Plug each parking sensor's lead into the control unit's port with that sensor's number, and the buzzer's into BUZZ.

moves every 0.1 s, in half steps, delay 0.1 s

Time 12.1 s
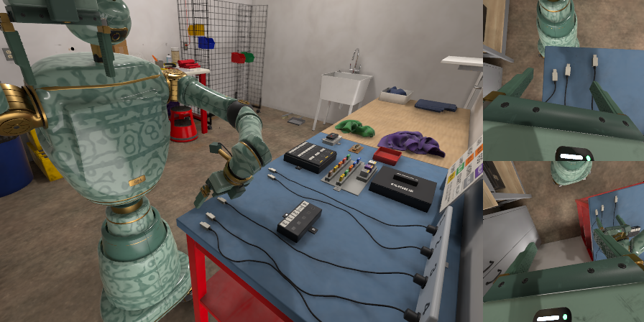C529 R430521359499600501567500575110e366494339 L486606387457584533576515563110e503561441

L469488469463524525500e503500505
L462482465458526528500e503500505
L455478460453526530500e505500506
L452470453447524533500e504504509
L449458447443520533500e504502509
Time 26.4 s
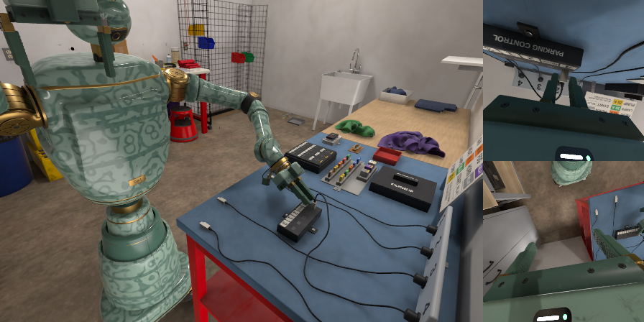C529 R430521359499600501567500575110e366494339 L561618404563555444565502576022e513568502

L454476520524500526500
L451482518525500528500
L447484515524498530500
L445486512524498530500
L444490508526500530500
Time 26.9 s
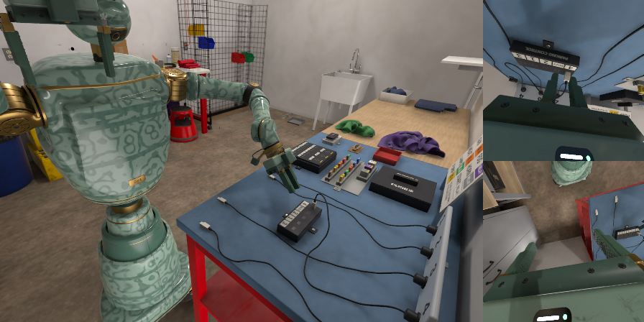C529 R430521359499600501567500575110e366494339 L546611410545580460565502576022e515558503

L444494508526500530500
L443498506525500528500
L442500504525500528500e508476462
L441500503526500530500
L441502503524500530500
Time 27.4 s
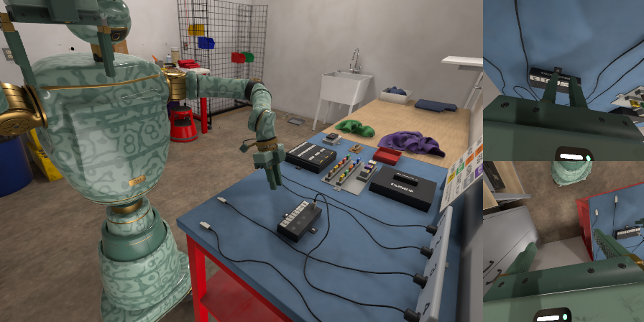C529 R430521359499600501567500575110e366494339 L531611411522595480564501576022e517552494

L443504502524500530500
L443504502525500528500
L442506500525500528500
L444508499525498528500
L444510499523498529500
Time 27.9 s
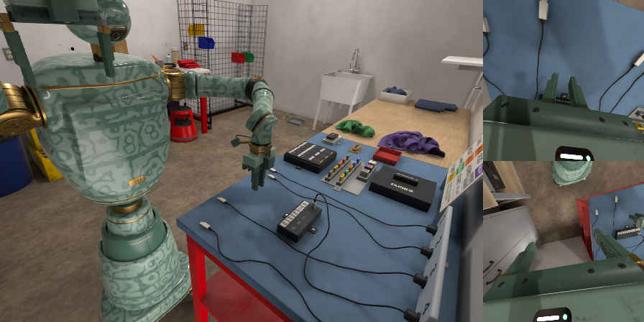C529 R430521359499600501567500575110e366494339 L517612411498600500564501577022e517549484

L445512501523500529500
L445512501523500529500
L445514501525500528500
L446516500525500528500
L446520500523500529500
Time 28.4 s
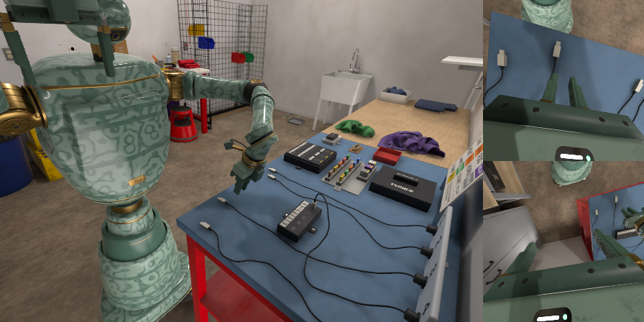C529 R430521359499600501567500575110e366494339 L502616411473593523564500577022e516550471

L456520502519500524500
L470516504512500516500
L484508504509500509500
L494502501
hold
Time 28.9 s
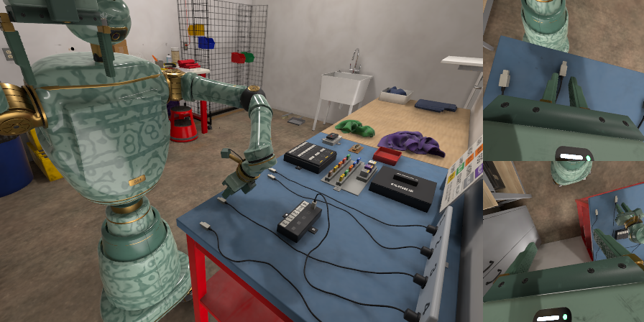C529 R430521359499600501567500575110e366494339 L494620412458584535564500577022e514554461

hold
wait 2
L491518509498498501508
L481538516
L480542519
L483534515
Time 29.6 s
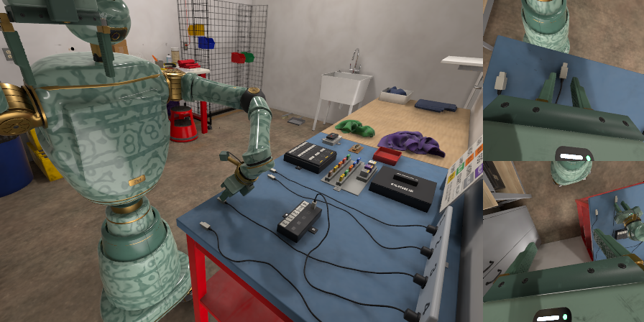C529 R430521359499600501567500575110e366494339 L492624413457584534563500578030e514556463

L487522511
L492512506
L495506503500498500500
hold
hold
